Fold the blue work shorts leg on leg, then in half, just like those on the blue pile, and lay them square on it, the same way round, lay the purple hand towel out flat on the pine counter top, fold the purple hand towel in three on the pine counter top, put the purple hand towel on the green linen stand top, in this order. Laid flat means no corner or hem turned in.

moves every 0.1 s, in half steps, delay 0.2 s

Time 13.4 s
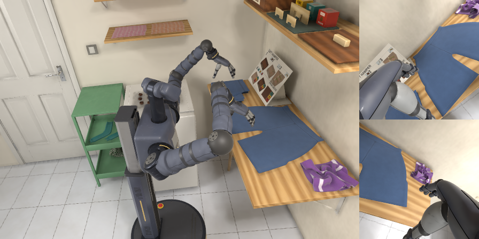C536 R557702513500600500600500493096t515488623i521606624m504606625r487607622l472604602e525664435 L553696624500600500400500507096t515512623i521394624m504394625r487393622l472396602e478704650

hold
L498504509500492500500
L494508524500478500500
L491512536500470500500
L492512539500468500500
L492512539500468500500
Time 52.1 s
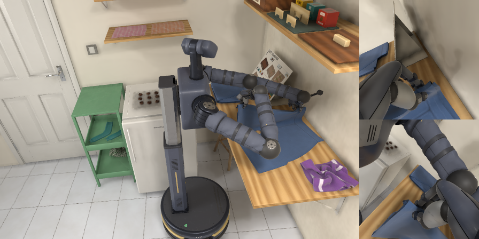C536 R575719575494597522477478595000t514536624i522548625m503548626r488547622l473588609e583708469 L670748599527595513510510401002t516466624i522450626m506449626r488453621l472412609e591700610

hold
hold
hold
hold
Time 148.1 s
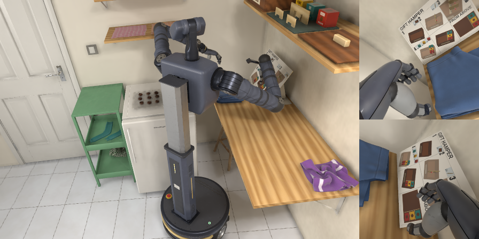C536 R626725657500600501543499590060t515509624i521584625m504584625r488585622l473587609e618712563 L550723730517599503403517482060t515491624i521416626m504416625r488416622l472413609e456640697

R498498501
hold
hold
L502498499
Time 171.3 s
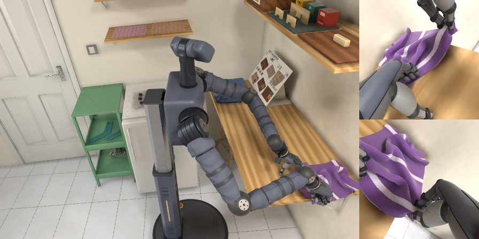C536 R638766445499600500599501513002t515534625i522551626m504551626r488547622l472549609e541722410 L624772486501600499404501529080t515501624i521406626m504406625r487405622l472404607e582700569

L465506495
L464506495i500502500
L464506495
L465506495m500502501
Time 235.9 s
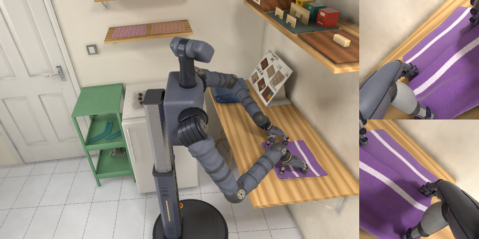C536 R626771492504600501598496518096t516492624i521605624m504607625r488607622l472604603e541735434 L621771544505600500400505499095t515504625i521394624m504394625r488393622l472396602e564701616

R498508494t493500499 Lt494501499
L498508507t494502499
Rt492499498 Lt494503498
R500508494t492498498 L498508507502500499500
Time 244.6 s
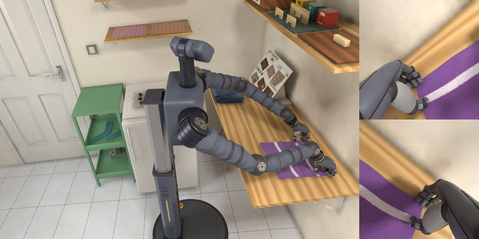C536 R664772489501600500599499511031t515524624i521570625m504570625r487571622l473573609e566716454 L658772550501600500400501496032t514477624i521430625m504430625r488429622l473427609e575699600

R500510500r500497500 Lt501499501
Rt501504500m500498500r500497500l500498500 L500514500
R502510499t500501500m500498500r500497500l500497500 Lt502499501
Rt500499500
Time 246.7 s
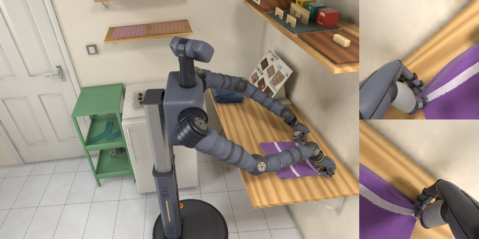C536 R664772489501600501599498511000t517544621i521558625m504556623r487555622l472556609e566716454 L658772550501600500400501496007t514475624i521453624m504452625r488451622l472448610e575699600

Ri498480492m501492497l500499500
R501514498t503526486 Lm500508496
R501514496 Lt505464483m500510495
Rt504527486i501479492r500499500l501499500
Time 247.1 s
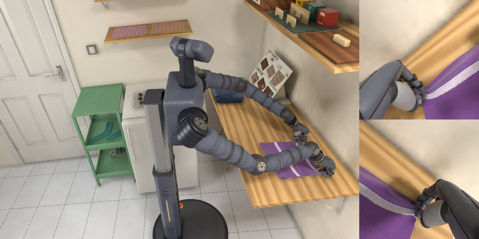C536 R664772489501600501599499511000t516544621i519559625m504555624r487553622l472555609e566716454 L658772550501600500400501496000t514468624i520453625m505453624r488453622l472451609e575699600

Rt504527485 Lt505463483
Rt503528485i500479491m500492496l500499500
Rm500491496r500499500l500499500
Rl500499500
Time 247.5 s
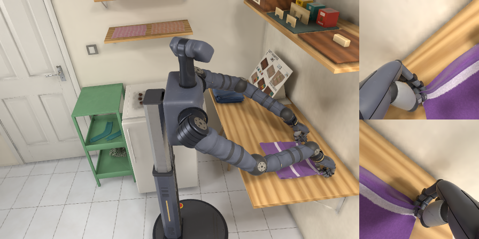C536 R664772489501600501599498511000t517544622i522558625m505555624r487552622l473554609e566716454 L658772550501600500400501496000t515467624i521453625m505454624r488453622l472451609e575699600

Rt501527485i491483493l500499500
Rr500499500l500499500
Rt502527485i492482492m500492497 L502512499
Rt503527485i495480491l500499500
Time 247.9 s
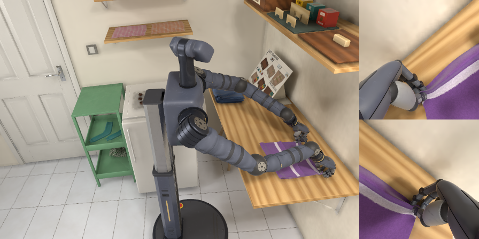C536 R664772489501600501599499511000t518545621i528556625m504553624r487551622l472553609e566716454 L658772550501600500400501496000t515467624i521452625m505454624r488453622l472451609e575699600

hold
Ri497478490m501491496r500499500l500499500
hold
Rt505527484m502491496
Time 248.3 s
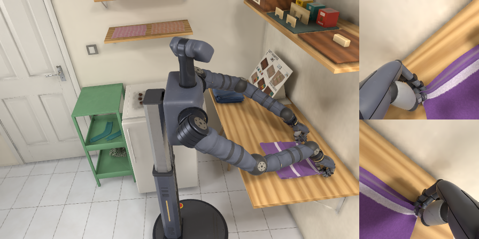C536 R664772490501600501599498511000t515546621i519558626m503553624r487550622l472552609e566716454 L658772550501600500400501496000t515467624i521452625m505454624r488453622l472451609e575699600

Rt503528484
Ri495478490
hold
hold
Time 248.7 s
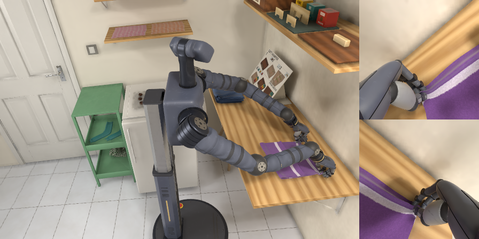C536 R664772489502600501599498511000t517546622i525557626m503553624r487549622l472551609e566716454 L658772550501600500400501496000t515467624i521452625m505454624r488453622l472451609e575699600

hold
R497498497497500505500 L498496501501498504500
R493480498 L494478502
R487464499 L488462501i497521489
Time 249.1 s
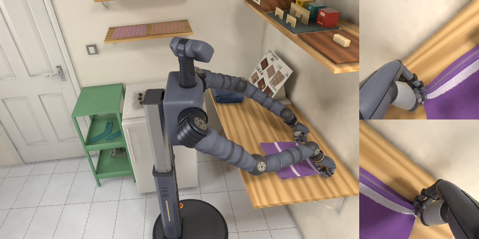C536 R664772489501600501599499511000t517546622i524558626m503553624r487549622l472551609e566716454 L658772550501600500400501496000t515467624i521452625m505454624r488453622l472451609e575699600

R477452500499500502500 L475450500
R462448498 L463448500
R454452498500500500500 L456452499t505463482
R447462495 L450462497
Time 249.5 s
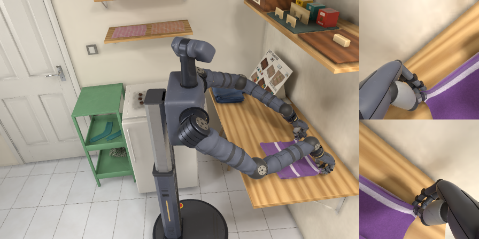C536 R660764489499600499599501511000t517546622i524558626m503553624r487549622l472551609e565717450 L654764551500600500400500495000t515467624i521452625m505454624r488453622l472451609e574696604

R443470495 L443470496e485484535
R434480495 L435480497e483488531
R431488496 L431488496e481494530
R431498496 L431500496
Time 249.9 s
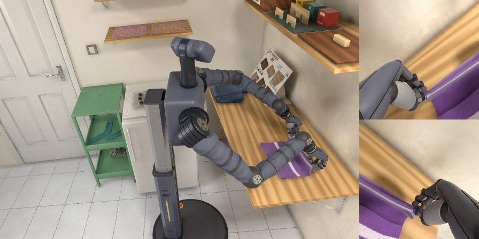C536 R648756488499600499599501511000t517546622i524558626m503553624r487549622l472551609e559723443 L643756550500600500400500495000t515466624i522452625m505454624r488453622l472451609e571693612

R433510497 L434512495
R439522496 L441522497501500502500
R445528496 L445528496
R452532498e463516479 L452532498
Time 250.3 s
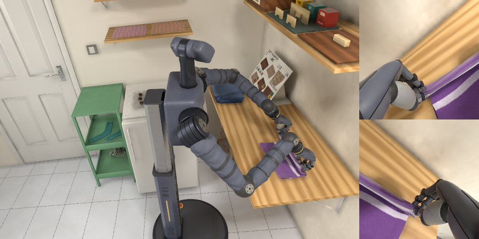C536 R633756487499600499599501511000t517546622i524558626m503553624r487549622l472551609e551729436 L628756549500600500400500495000t515466624i522452625m505454624r488453622l472451609e566693618

R460534498 L460534498
R471532499 L471532499
R479530499 L482530501
R488524501 L490524503
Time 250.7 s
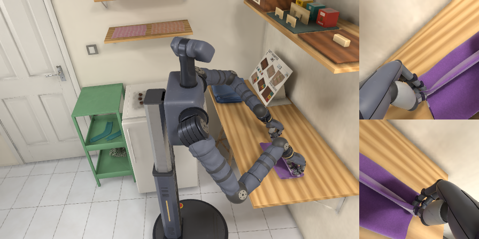C536 R624763487499600499599501511000t517546622i524558626m503553624r487549622l472551609e543733432 L619763549500600500400500495000t515466624i522452625m505454625r488453622l472451609e562697620

R494518502 L495518503
R498510501 L499510502
hold
hold
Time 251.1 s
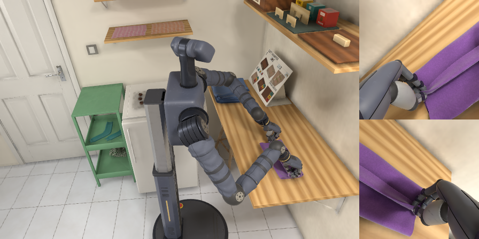C536 R622767487499600499599501511000t517546622i524558626m503553624r487549622l472551609e539735432 L617767549499600500400499495000t515466624i522452625m505454625r488453622l472451609e561699620

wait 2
R500500500 L496498499
R500498500 L489496499
R500496500 L487498499
L489498499
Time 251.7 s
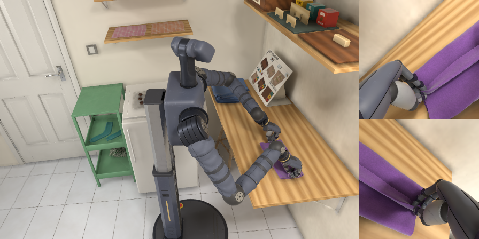C536 R621768487499600499599501511000t517546622i524558626m503553624r487549622l472551609e539735432 L616767549499600500400499495000t515466624i522452625m505454625r488453622l472451609e561700620

R500498500 L494498500
L496500501
hold
hold
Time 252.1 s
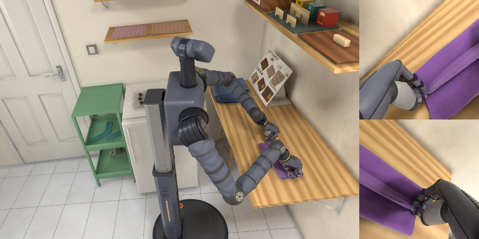C536 R621767487499600499599501511000t517546622i524558626m503553624r487549622l472551609e539735432 L614767549500600500400500495000t515466624i522452625m505454625r488453622l472451609e560700621

hold
hold
hold
L500498500
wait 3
Rt503524486i496480491m501493496r500501500l500501500 Lt504467485i497518491m500507496r500498500l500498500
Rt500508496i497491496m501501499r500508500l499506500 Lt502481493i499501499m499496499r499492500l499493500
Rt499489502i498504499m501510501r500512500l499513500 Lt500500499i499488500m500485501r500483500l499483501
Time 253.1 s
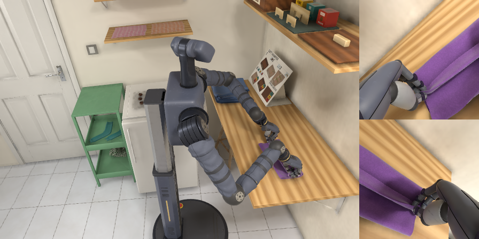C536 R621767487499600499599501511000t517546622i524558626m503553624r487549622l472551609e539735432 L614767549499600500400499495000t515466624i522452625m505454625r488453622l472451609e560700621

Rt499481503i499508499m501513501r500515500l500515500 Lt500507501i500483500m500481502r500487500l500483500
Rt499479503i499507499m501513501 Lt500511501i500484499m501484500r501492499
Rt499487501i500505500m500506500l501506500 Lt500508501i500490500m501492500r500494500l501495499
Rt500496500m500501500 L500500500t500502500i500498500m500498499
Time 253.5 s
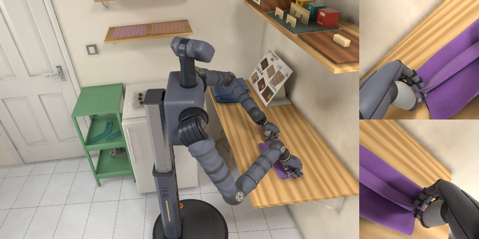C536 R621767487499600499599501511009t516537623i521562625m504562625r487561622l471563609e539735432 L614767549499600500400499495010t515466623i521442625m504440625r487439622l471436610e560700621

Rt500501500 Lm500501500
R498500501 L498500501
R496498499 L496498501
R494496500 L494496500
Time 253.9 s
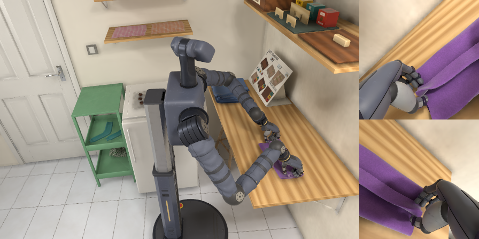C536 R621767487499600499599501511026t515526624i521567625m504567625r487567622l472569609e539735432 L614767549499600500400499495025t515473624i521433625m504433625r487433622l472431609e560700621

R491496498 L491496498e502494501
R489496499 L489496499
R487496499 L489494499
R485494500 L487494497
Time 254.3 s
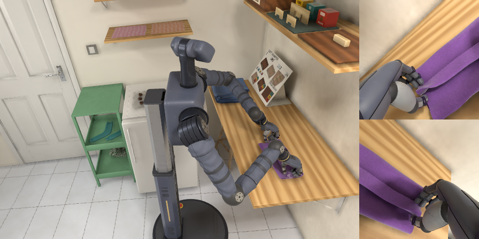C536 R620767487499600499599501511025t515527624i521567625m504567625r487567622l472569609e538735431 L613766549499600500400499495024t515473624i521433625m504434625r487433622l472431609e560699622

R483492498 L482494496
R482492496 L481494499
R481494497i500499500 L479492499
R479494497 L479492497
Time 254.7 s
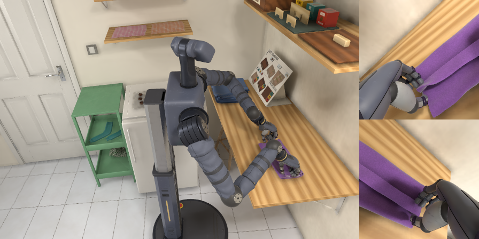C536 R617765487499600499599501511024t515527624i521567625m504567625r487567622l472569609e537736430 L610765548499600500400499495024t515473624i521433625m504434625r487433622l472431609e559699622

R479492499 L479492497
R481492499 L481494497
R481494499 L481494497
R482494496 L483494498
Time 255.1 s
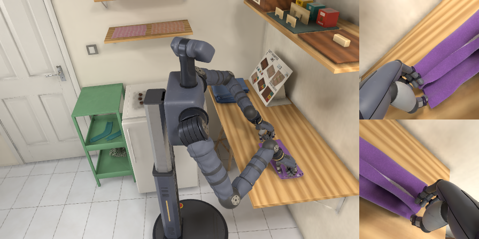C536 R613764486499600499599501511024t515527624i521566625m504567625r487567622l472569609e534737428 L606764548499600500400500495024t515473624i521433625m504434625r487433622l472431609e558699623

R485492498 L485492498
R489494499 L489494499
hold
L498500501
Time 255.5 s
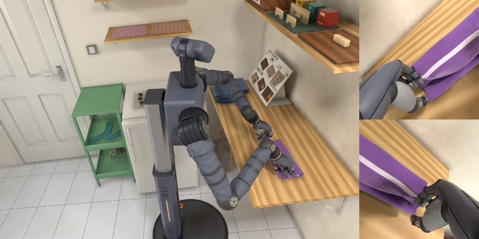C536 R609762486499600499599501511024t515527624i521566625m504567625r487567622l472569609e532737427 L602762548500600500400500495024t515473624i521433625m504434625r487433622l472431609e557699624

R500500500
hold
R494498500 L496498499
R487498499 L487498499
R481496499 L481496499
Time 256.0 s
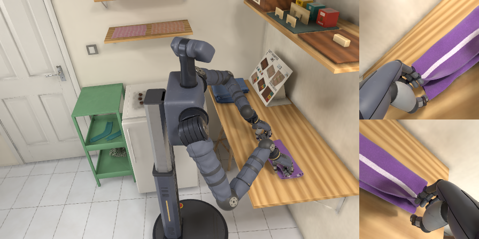C536 R608762486499600499599501511024t515527624i521566625m504567625r487567622l472569609e532737427 L601762548499600500400499495024t515473624i521433625m504434625r487433622l472431609e557699624

R479492497 L479492497
R483486498 L483486498e502492501
R489480499 L489482499
R496478499 L496476499
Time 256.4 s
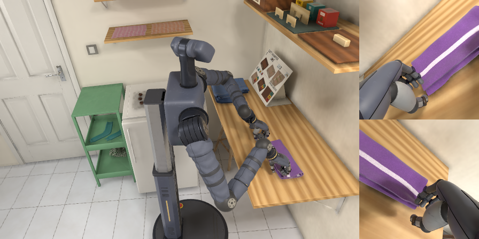C536 R605761485499600499599501511024t515527624i521566625m504567625r487567622l472569609e530737426 L597760547499600500400499495024t515473624i521433625m504434625r487433622l472431609e556699625

R504474499 L504474501
R513474501 L511476501
R518480504 L519480501
R518488504 L517488502
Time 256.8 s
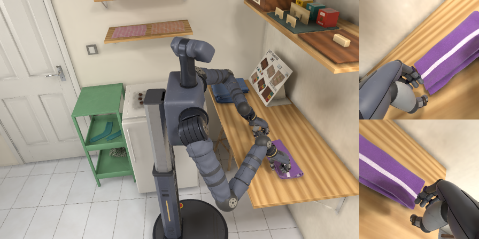C536 R604756485499600499599501511024t515527624i521566625m504567625r487567622l472569609e531737426 L597755547500600500400500495024t515473624i521433625m504434625r487433622l472431609e557697625

L508494500
hold
hold
hold
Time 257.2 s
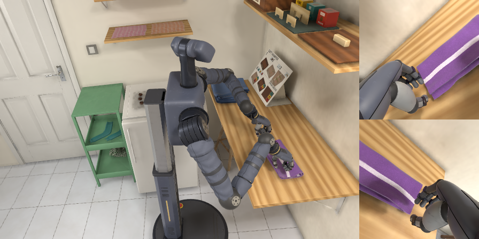C536 R607754486499600499599502511024t515527624i521566625m504567625r487567622l472569609e534736427 L600753548499600500400499495024t515473624i521433625m504434625r487433622l472431609e558696625

hold
hold
hold
L500500500
hold
